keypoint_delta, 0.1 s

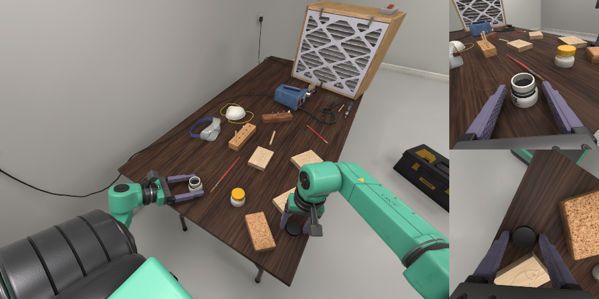R 202 590 283, 0 100 0, -98 0 19, 54. L -98 588 432, 85 31 42, 44 0 -90, 65. Camera 606, 0 70 72, 100 0 0

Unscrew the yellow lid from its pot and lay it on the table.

R500488501500501494502501503 L486491493501500501501500501
